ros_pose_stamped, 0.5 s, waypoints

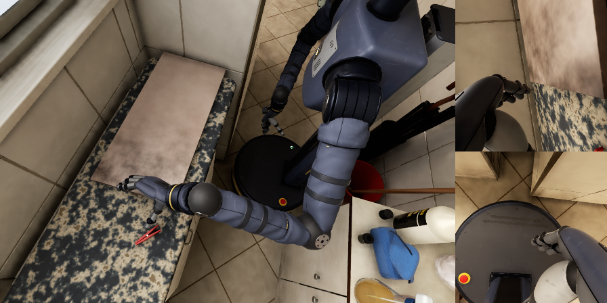R 125 -31 618, -57 44 -70, 63 -31 -71, 96, tips 15 -12 123, 21 106 124, 4 106 125, -13 107 122, -28 104 102. L 495 539 966, 51 58 -63, -75 67 1, 96, tips 15 12 123, 21 -106 124, 4 -106 125, -12 -107 122, -28 -102 104. Camera 295 610 1585, 2 -43 -90, -96 -26 10
right_pose: {position: {x: 0.1249, y: -0.0306, z: 0.6180}, orientation: {x: -0.795, y: -0.464, z: 0.148, w: 0.361}}
right_gripper: {position: 0.0960}
right_thumb: {thumb_x: 0.0150, thumb_y: -0.0120, thumb_z: 0.1231}
right_index: {index_x: 0.0211, index_y: 0.1057, index_z: 0.1242}
right_middle: {middle_x: 0.0040, middle_y: 0.1064, middle_z: 0.1253}
right_ring: {ring_x: -0.0125, ring_y: 0.1067, ring_z: 0.1216}
right_little: {little_x: -0.0281, little_y: 0.1044, little_z: 0.1022}
left_pose: {position: {x: 0.4954, y: 0.5388, z: 0.9657}, orientation: {x: -0.369, y: 0.825, z: 0.178, w: 0.390}}
left_gripper: {position: 0.0960}
left_thumb: {thumb_x: 0.0148, thumb_y: 0.0120, thumb_z: 0.1228}
left_index: {index_x: 0.0207, index_y: -0.1060, index_z: 0.1241}
left_middle: {middle_x: 0.0042, middle_y: -0.1059, middle_z: 0.1252}
left_ring: {ring_x: -0.0124, ring_y: -0.1070, ring_z: 0.1218}
left_little: {little_x: -0.0276, little_y: -0.1019, little_z: 0.1035}

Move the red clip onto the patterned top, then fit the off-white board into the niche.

right_pose: {position: {x: 0.1248, y: -0.0307, z: 0.6180}, orientation: {x: -0.795, y: -0.465, z: 0.148, w: 0.361}}
right_thumb: {thumb_x: 0.0149, thumb_y: -0.0120, thumb_z: 0.1231}
right_index: {index_x: 0.0211, index_y: 0.1056, index_z: 0.1243}
right_middle: {middle_x: 0.0039, middle_y: 0.1063, middle_z: 0.1253}
right_ring: {ring_x: -0.0126, ring_y: 0.1067, ring_z: 0.1216}
left_pose: {position: {x: 0.5483, y: 0.4339, z: 0.9698}, orientation: {x: -0.344, y: 0.858, z: 0.183, w: 0.335}}
left_thumb: {thumb_x: 0.0149, thumb_y: 0.0121, thumb_z: 0.1227}
left_index: {index_x: 0.0216, index_y: -0.1056, index_z: 0.1245}
left_middle: {middle_x: 0.0043, middle_y: -0.1056, middle_z: 0.1253}
left_ring: {ring_x: -0.0123, ring_y: -0.1073, ring_z: 0.1212}
left_little: {little_x: -0.0280, little_y: -0.1044, little_z: 0.1018}
